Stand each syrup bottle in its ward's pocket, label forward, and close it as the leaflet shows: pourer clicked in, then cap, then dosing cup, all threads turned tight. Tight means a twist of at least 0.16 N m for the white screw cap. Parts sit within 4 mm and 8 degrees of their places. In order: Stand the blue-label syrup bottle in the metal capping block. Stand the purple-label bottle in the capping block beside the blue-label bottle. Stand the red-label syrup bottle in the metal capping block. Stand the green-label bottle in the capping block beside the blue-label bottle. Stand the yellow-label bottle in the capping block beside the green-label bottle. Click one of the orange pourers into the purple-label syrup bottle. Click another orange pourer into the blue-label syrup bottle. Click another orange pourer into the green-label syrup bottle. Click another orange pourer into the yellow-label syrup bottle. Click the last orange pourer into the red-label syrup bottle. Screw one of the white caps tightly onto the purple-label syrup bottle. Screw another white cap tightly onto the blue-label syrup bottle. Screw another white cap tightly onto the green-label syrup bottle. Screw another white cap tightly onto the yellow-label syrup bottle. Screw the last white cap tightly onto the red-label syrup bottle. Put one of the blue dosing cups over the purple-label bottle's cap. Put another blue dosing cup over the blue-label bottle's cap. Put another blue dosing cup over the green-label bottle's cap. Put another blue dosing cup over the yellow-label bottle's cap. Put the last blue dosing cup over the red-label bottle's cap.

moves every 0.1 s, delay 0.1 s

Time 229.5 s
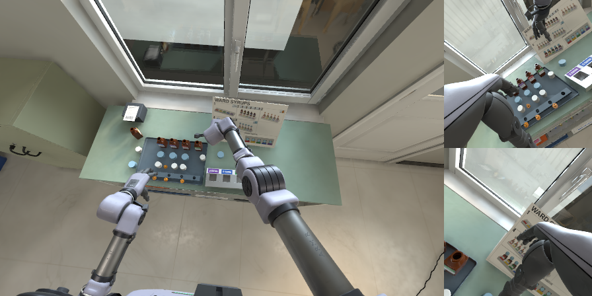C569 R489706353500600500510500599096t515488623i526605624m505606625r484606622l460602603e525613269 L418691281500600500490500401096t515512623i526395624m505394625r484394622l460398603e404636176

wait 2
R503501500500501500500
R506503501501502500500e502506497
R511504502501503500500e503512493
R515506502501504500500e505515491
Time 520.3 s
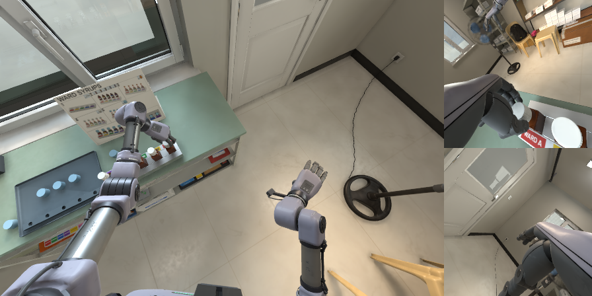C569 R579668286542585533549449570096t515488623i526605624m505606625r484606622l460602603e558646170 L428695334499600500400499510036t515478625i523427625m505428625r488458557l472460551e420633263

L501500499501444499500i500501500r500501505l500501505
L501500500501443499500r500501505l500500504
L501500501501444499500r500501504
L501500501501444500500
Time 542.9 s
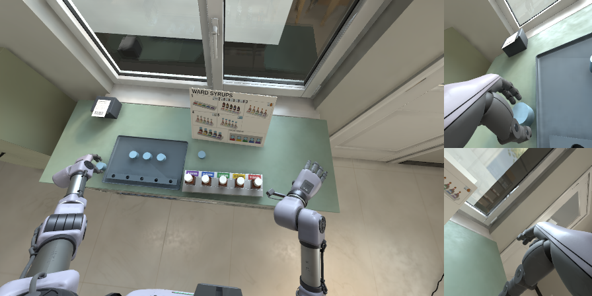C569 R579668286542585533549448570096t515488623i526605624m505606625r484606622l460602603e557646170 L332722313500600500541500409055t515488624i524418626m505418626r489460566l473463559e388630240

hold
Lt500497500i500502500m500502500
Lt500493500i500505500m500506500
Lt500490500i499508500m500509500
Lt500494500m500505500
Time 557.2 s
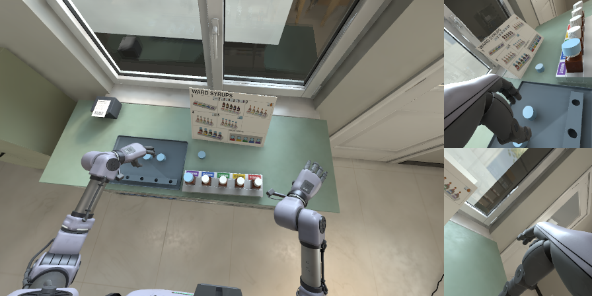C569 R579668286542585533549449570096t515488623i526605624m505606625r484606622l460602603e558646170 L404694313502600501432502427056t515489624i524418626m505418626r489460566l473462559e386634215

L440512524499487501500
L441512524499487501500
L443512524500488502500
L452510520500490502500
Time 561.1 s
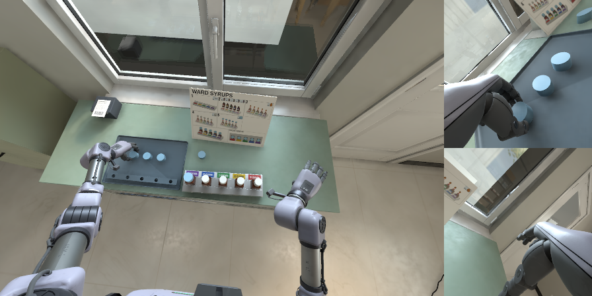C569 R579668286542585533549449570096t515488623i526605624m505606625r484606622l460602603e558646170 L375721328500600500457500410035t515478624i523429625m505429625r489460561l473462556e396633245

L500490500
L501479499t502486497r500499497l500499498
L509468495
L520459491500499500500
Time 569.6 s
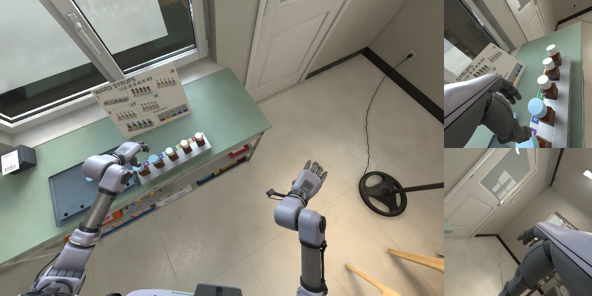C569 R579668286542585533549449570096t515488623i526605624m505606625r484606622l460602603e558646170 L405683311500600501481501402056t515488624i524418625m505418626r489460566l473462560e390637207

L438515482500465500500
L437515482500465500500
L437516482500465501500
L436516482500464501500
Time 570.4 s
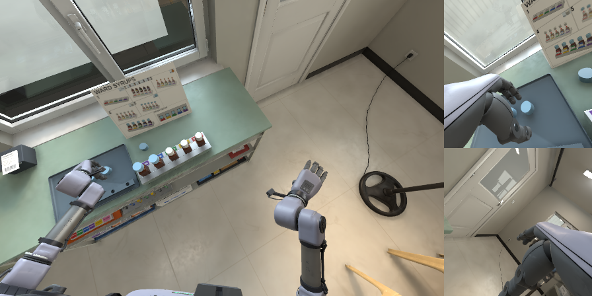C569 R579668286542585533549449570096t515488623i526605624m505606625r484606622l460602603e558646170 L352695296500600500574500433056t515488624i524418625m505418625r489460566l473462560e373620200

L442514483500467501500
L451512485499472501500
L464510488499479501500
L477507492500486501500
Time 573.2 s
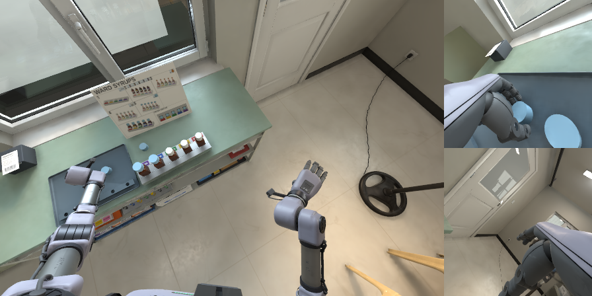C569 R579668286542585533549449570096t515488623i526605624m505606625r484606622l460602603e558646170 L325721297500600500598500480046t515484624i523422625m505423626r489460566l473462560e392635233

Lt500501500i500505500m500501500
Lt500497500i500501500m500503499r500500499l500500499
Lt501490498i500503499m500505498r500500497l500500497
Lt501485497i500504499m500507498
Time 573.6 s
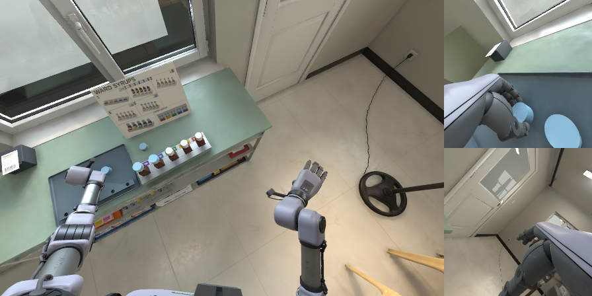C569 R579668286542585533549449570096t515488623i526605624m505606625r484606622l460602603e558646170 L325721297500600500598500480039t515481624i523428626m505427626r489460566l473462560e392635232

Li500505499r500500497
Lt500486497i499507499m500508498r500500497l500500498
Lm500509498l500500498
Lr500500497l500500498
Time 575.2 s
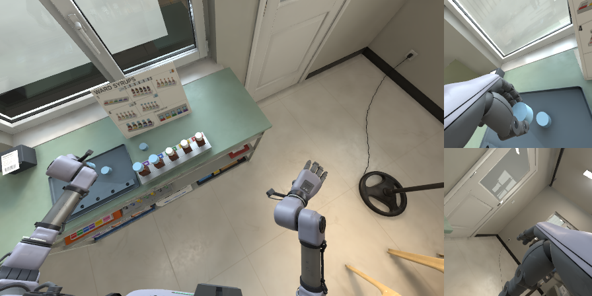C569 R579668286542585532549449570096t515488623i526605624m505606625r484606622l460602603e558646170 L348686303499600499586500448034t515478624i523429625m505429625r488458556l472460551e373621209

L569497519500529499500
L569498519500529499500
L569498518500529499500
L569497518500529499500
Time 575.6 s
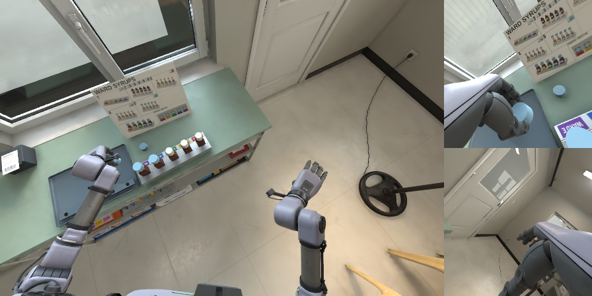C569 R579668286542585533549448570096t515488623i526605624m505606625r484606622l460602603e557646170 L377685310499600499557500418034t515478624i523429625m505429625r488458556l472460551e386634208

L567497518500528499500
L564497517500526499500
L560498515500525499500
L549498512500521499500
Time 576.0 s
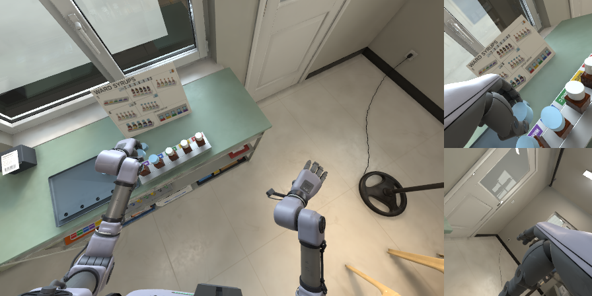C569 R579668286542585533549448570096t515488623i526605624m505606625r484606622l460602603e557646170 L406683318499600499519500402034t515478624i523429625m505429625r488458556l472460551e407646213

L533498509500514499500
L516499505500507500500
hold
L500501499
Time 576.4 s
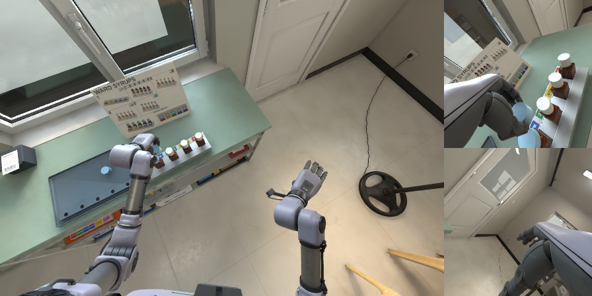C569 R579668286542585533549448570096t515488623i526605624m505606625r484606622l460602603e557646170 L421683322499600500497500400034t515478624i523429625m505429625r488458556l472460551e420650218

L500501499500500499500
L500500500
hold
hold
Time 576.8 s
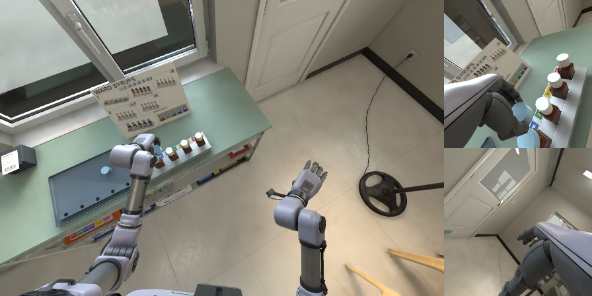C569 R579668286542585533549449570096t515488623i526605624m505606625r484606622l460602603e558646170 L421683322500600500497500400034t515478624i523429625m505429625r488458556l472460551e420650218

hold
L508502502
L517503504501500501500
L526504505
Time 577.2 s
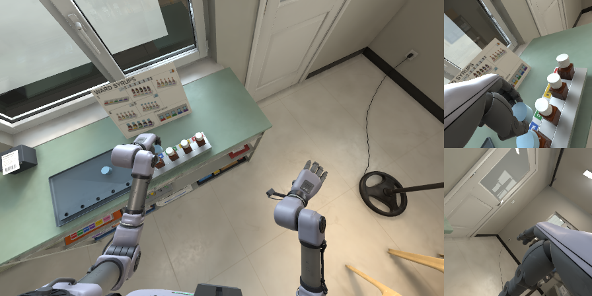C569 R579668286542585533549449570096t515488623i526605624m505606625r484606622l460602603e558646170 L423683322500600500497500400034t515478624i523429625m505429625r488458556l472460551e421650218

L527505505
L519508504
L511511502
L504511501501500500500
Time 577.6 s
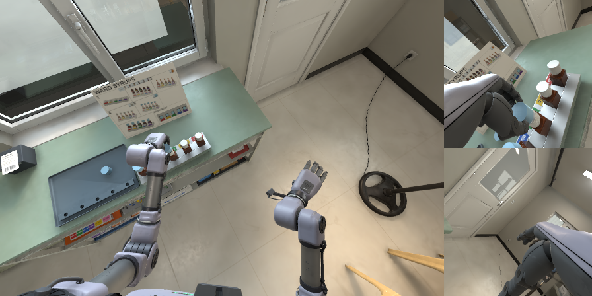C569 R579667286542585533549448570096t515488623i526605624m505606625r484606622l460602603e557646170 L432686324499600500497500400034t515478624i523429625m505429625r488458556l472460551e434652220

L501511501
L500507500
hold
hold
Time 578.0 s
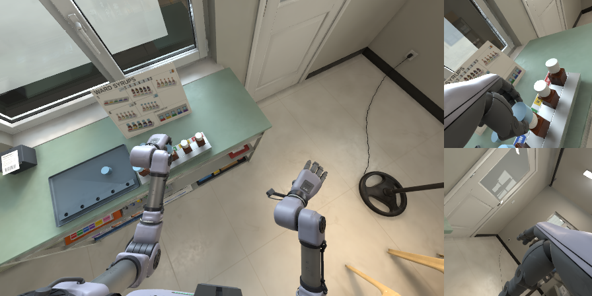C569 R579668286542585533549449570096t515488623i526605624m505606625r484606622l460602603e558646170 L433689324499600501497501400034t515478624i523429625m505429625r488458556l472460551e436652220

L496497498
L491490497
L481487496
L475487495499500500500
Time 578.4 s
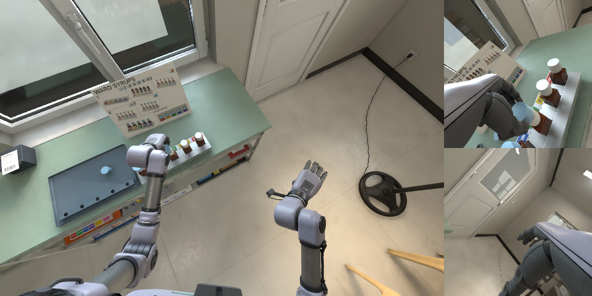C569 R579668286542585533549449570096t515488623i526605624m505606625r484606622l460602603e558646170 L431686324499600501497501400034t515478624i523429625m505429625r488458556l472460551e434652219

L475490494
L482493496499500499500
L490497498
hold
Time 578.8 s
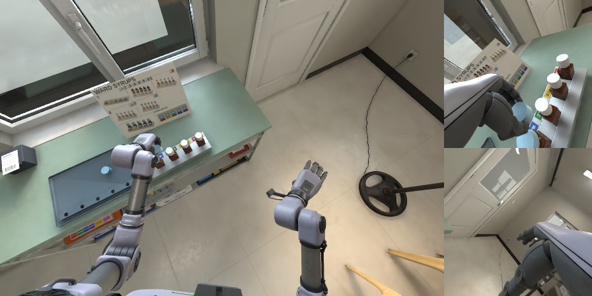C569 R579668286542585533549449570096t515488623i526605624m505606625r484606622l460602603e558646170 L421683322500600500497500400034t515478624i523429625m505429625r488458556l472460551e421650218

hold
hold
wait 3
L509502501501500500500
L518504503502500501500
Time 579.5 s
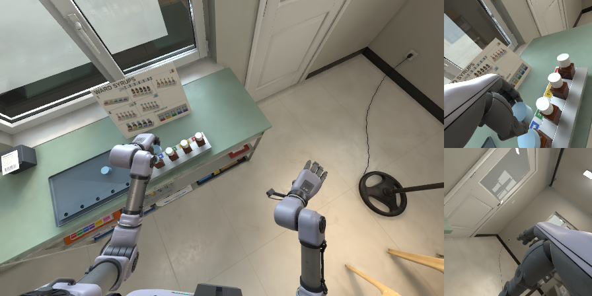C569 R579668286542585533549449570096t515488623i526605624m505606625r484606622l460602603e558646170 L421683322500600500497500400034t515478624i523429625m505429625r488458556l472460551e420650218

L525505505502500501500
L525506505502500501500
L518508504
L511511502501500501500
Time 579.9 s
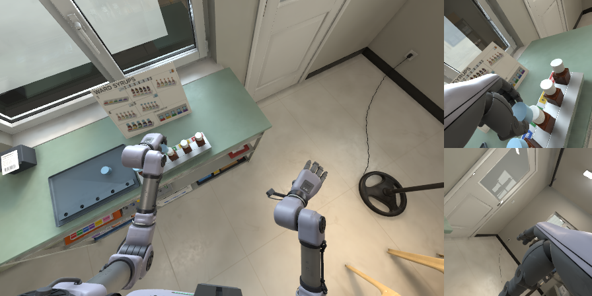C569 R579667286542585533549448570096t515488623i526605624m505606625r484606622l460602603e557646170 L430685323499600503497502400034t515478624i523429625m505429625r488458556l472460551e432652219

L504512501
L501511500
L500507500
hold
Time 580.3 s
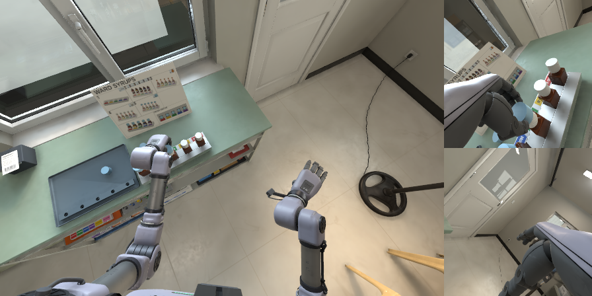C569 R579668286542585533549449570096t515488623i526605624m505606625r484606622l460602603e557646170 L433689324498600503497503400034t515478624i523429625m505429625r488458556l472460551e436652218

hold
hold
L500504500
L500509500
L500511500
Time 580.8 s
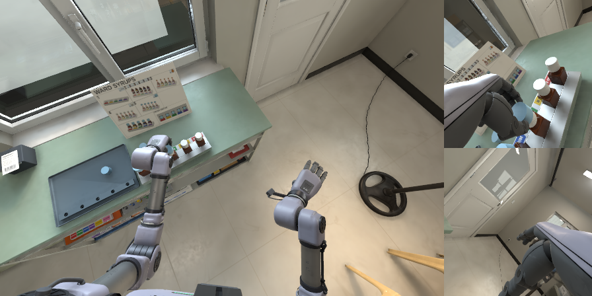C569 R579668286542585533549449570096t515488623i526605624m505606625r484606622l460602603e558646170 L433691324498600503497503400034t515478624i523429625m505429625r488458556l472460551e436652218

L500508500
L500506500
L500504500
hold
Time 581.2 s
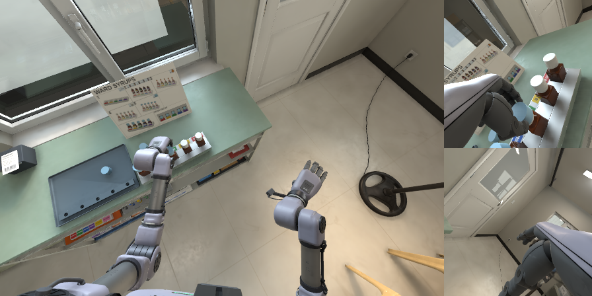C569 R579668286542585533549449570096t515488623i526605624m505606625r484606622l460602603e558646170 L433694324498600503497503400035t515478624i523429625m505428626r488458556l472460551e437652218

hold
Lt500493499i500503499m500504499
Lt500499500i500501500m500501500
L500500500t500501500i500499500m500499500
hold
Li500499500m500499500
Lt500501500i500499500m500499500
Lt500504500i501495500m500495500
Lt500509500i501492500m500491499r500501505l500501504
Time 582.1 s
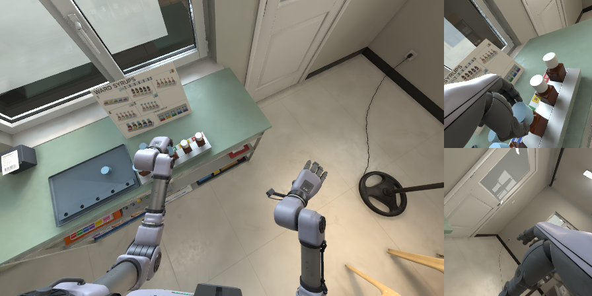C569 R579668286542585533549449570096t515488623i526605624m505606625r484606622l460602603e558646170 L433694324498600503497503400040t515481624i523426625m505426626r488458556l472460551e437652218

L500499500t500507500m500493499r500502506
L500498500t500499500i500499500m500501500r500502508l500501505
L500490500t500501500i500499500m500500501l500501505
L498480499i500498500m500499500r500500504
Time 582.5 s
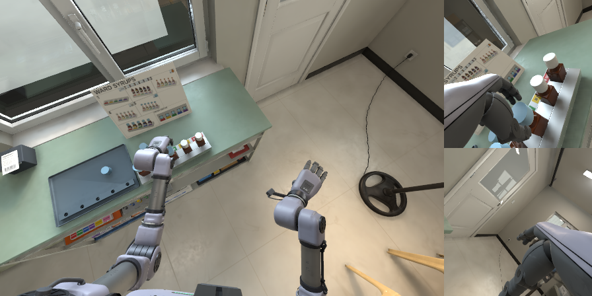C569 R579668286542585533549449570096t515488623i526605624m505606625r484606622l460602603e558646170 L433694324498600503497503400051t515486624i523420625m505420625r489460563l473462556e437652218

L488472497500496500500
L475469493499492500500l500500501
L458481488499487500500t500501500
L445495484499483499500
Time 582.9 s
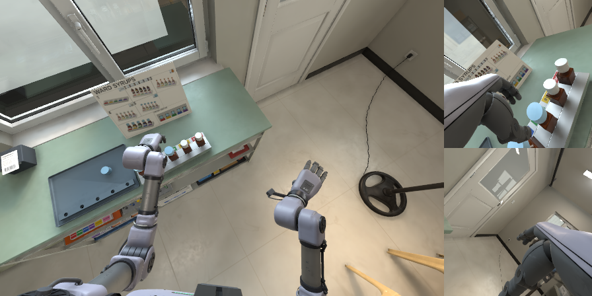C569 R579668286542585533549449570096t515488623i526605624m505606625r484606622l460602603e558646170 L426682322498600503505503400055t515488624i524418625m505418625r489460566l473462559e432652218

L439504481499480499500
L438506482500480500500
L440507483500480500500
L438508482500480500500
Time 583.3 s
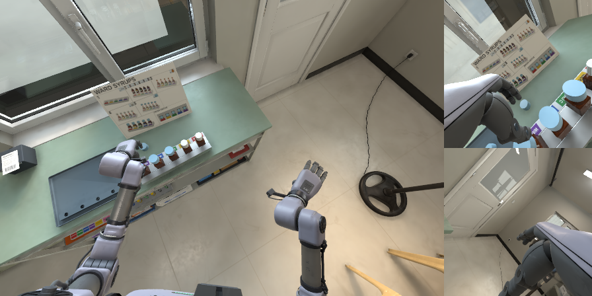C569 R579668286542585533549449570096t515488623i526605624m505606625r484606622l460602603e558646170 L400684315498600502533502405056t515489624i524418625m505418625r489460566l473462559e408646210

L437507482500480500500
L438507482499480500500
L440507482499480499500
L439507482500480499500
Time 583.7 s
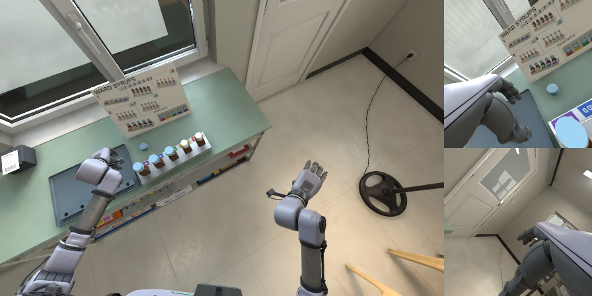C569 R579668286542585533549449570096t515488623i526605624m505606625r484606622l460602603e558646170 L374687307499600500559501419056t515489624i524418625m505418625r489460566l473462559e386633205

L437507482500480500500
L440509482500481500500
L448516485500483500500
L457523487500486500500
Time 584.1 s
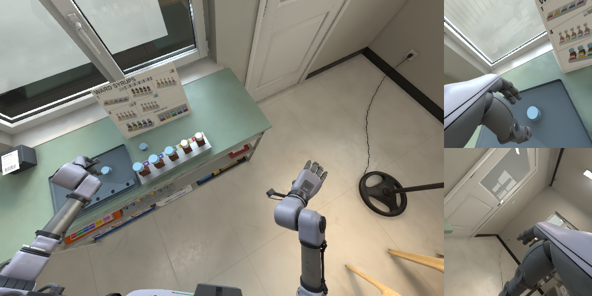C569 R579668286542585533549449570096t515488623i526605624m505606625r484606622l460602603e558646170 L348691300500600500579500439056t515489624i524418625m505418625r489460566l473462559e372620205

L477526493500492500500
L493525497
L501516500
L502507500500500501500
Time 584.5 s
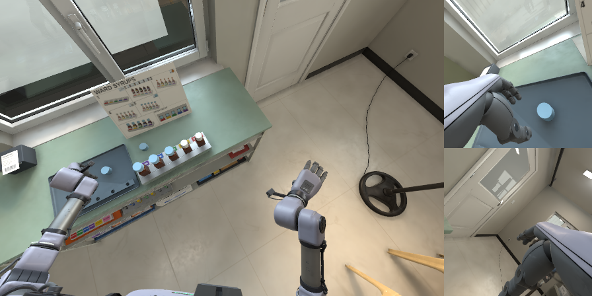C569 R579668286542585533549448570096t515488623i526605624m505606625r484606622l460602603e557646170 L339701297501600500585499447056t515489624i524418625m505418625r489460566l473462559e376624207

hold
hold
hold
hold
hold
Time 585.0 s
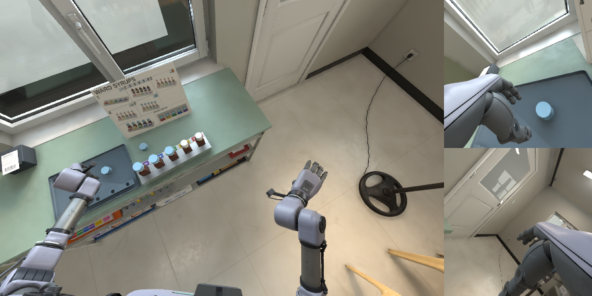C569 R579668286542585533549449570096t515488623i526605624m505606625r484606622l460602603e557646170 L339701297500600500585500447056t515489624i524418625m505418625r489460566l473462559e377626207

L501507506
L502515512
L505522519
L505527521
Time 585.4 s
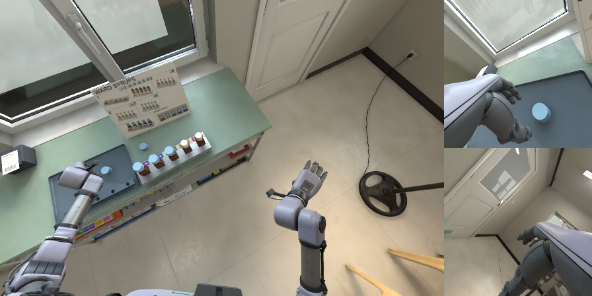C569 R579668286542585533549448570096t515488623i526605624m505606625r484606622l460602603e557646170 L340705300500600500585500447056t515489624i524418625m505418625r489460566l473462559e381629210

L505529517
L503528510
L501524504
L501517501
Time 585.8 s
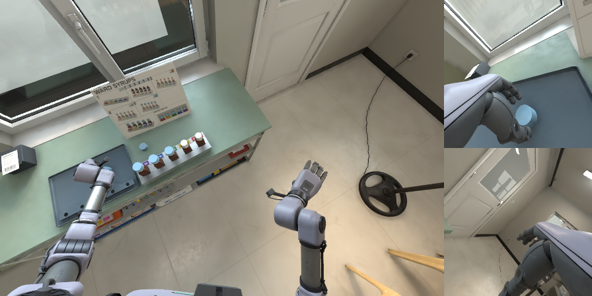C569 R579668286542585533549448570096t515488623i526605624m505606625r484606622l460602603e557646170 L342717306500600500585499447056t515489624i524418625m505418625r489460566l473462559e392637223

L500509500
hold
hold
hold
hold
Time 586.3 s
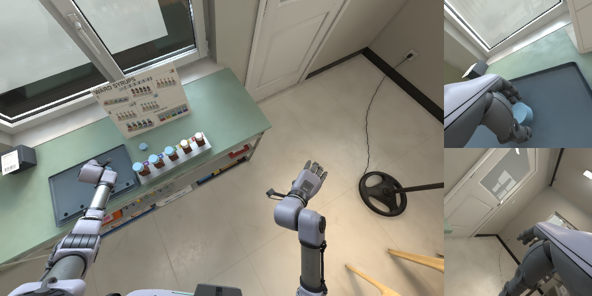C569 R579668286542585533549449570096t515488623i526605624m505606625r484606622l460602603e558646170 L342721307500600500585500447056t515489624i524418625m505418625r489460566l473462559e395639226

hold
Lt500496500i500503500m500503500
Lt500493500i499507500m500507500
Lt500490500i499510500m500510500
Lt500499500i500501500m500501500
Lt500495499i500502499m500502499r500500499
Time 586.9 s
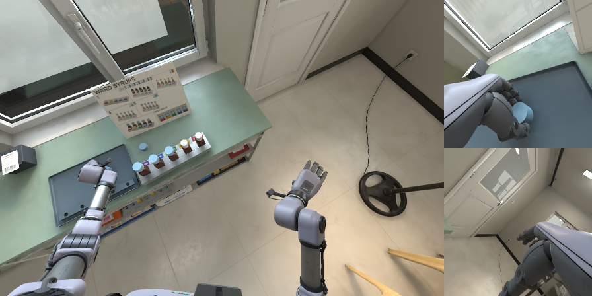C569 R579668286542585533549449570096t515488623i526605624m505606625r484606622l460602603e558646170 L342721307500600500585500447041t515481624i523426626m505426625r489460566l473462559e395639226

Lt501489498i500504499m500504499r500500497l500500498
Lt501484497i499508499m500508498
Lt501488498r500500497l500500497
Lt501488498i500507499m500508498r500500497
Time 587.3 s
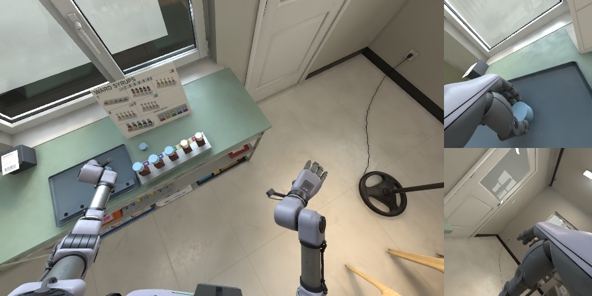C569 R579668286542585533549449570096t515488623i526605624m505606625r484606622l460602603e558646170 L342721307500600500585500447036t515477624i523427625m505426625r489460563l473462557e395639226

Ll500500498
Lr500500497l500500498
Lt501488498m500507499r500499497l500500498
hold
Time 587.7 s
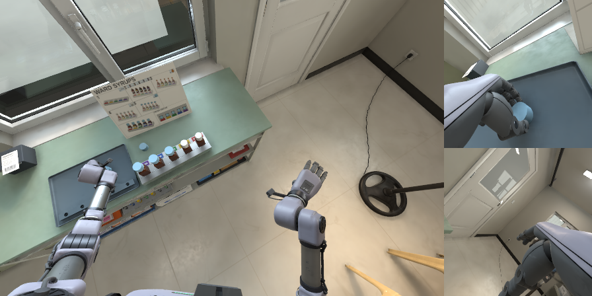C569 R579668286542585533549449570096t515488623i526605624m505606625r484606622l460602603e558646170 L342721307500600500585500447035t515477624i523428625m505427625r489460560l473462555e395639226

L500495500r500499498l500499498
L500485500
L507476504500504500500r500499498l500499498
L519470512500510500500
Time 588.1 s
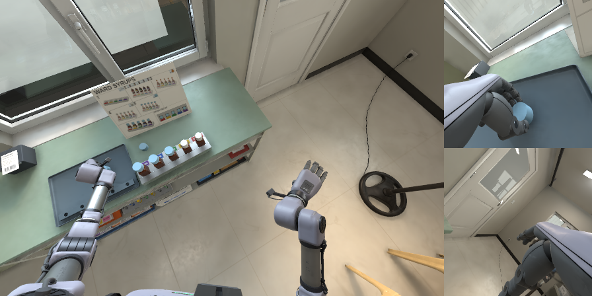C569 R579668286542585533549449570096t515488623i526605624m505606625r484606622l460602603e558646170 L342716307500600500585500447035t515477624i523428625m505427625r488458557l473461553e393638224

L533471522500517500500
L545477529500523499500r500499499l500499499
L552481532500527499500
L554482533500528500500
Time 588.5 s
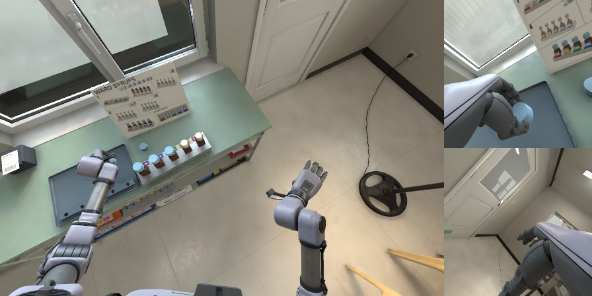C569 R579668286542585533549449570096t515488623i526605624m505606625r484606622l460602603e558646170 L357705316500600500567500426035t515477624i523428625m505427625r488457556l472461551e391637220

L554483533500528500500
L554483532500528499500
L557482528500528499500
L558483521500527499500
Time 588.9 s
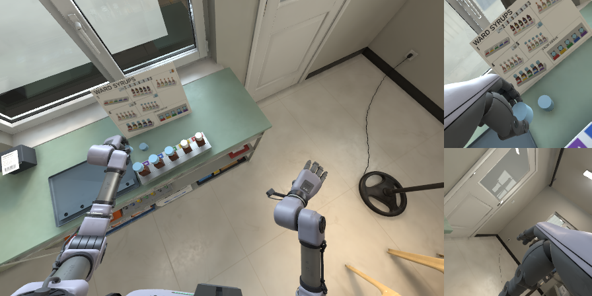C569 R579668286542585533549448570096t515488623i526605624m505606625r484606622l460602603e557646170 L380698330499600500532500405035t515477624i523428625m505427625r488457555l472460551e398641225

L560484515500527499500
L562484510500527499500
L563483507500527499500
L562484505500526499500
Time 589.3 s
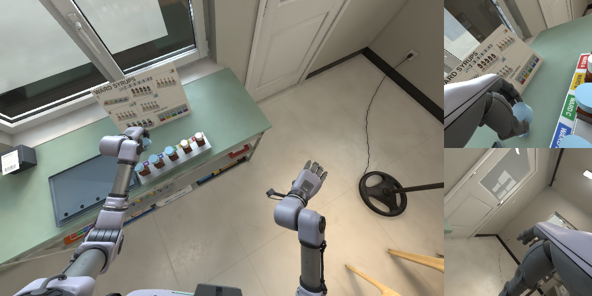C569 R579668286542585533549448570096t515488623i526605624m505606625r484606622l460602603e557646170 L406691335499600500493500400035t515477624i523428625m505427625r488457555l472460551e408645230

L561485506500526500500
L557486505500524500500
L549487504499520499500
L535491503499515499500
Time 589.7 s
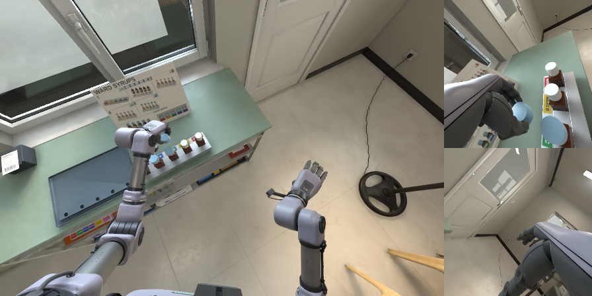C569 R579667286542585533549448570096t515488623i526605624m505606625r484606622l460602603e557646170 L431684337499600501457501410035t515477624i523428625m505427625r488457555l472460551e422648235

L521495502499509499500
L509498501500504499500
L502500500500501500500
hold
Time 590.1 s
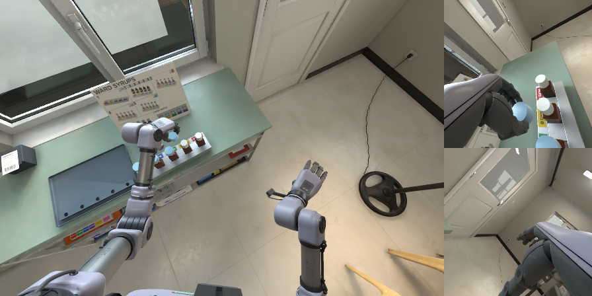C569 R579668286542585533549448570096t515488623i526605624m505606625r484606622l460602603e557646170 L439682338500600501447501415035t515477624i523428625m505427625r488457555l472460551e429648239

hold
Lt500488497
hold
hold
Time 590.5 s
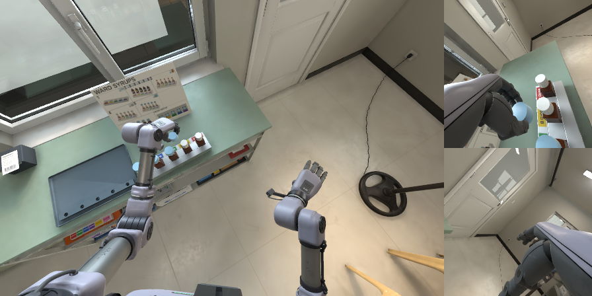C569 R579668286542585533549449570096t515488623i526605624m505606625r484606622l460602603e558646170 L439682338500600500447500415035t515477624i523428625m505427625r488457555l472460551e429648239

L508502497
L517504494501500501500
L525505491502500502500
L526506491502500503500
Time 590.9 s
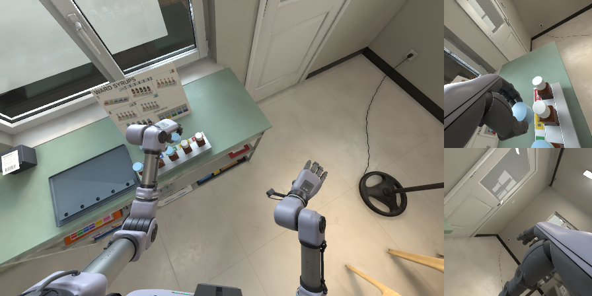C569 R579668286542585533549449570096t515488623i526605624m505606625r484606622l460602603e558646170 L444683336499600501447501415035t514477624i523428625m505427625r488457555l472460551e432648238

L519508494
L511511497501500501500
L504512498500500501500
L501511499
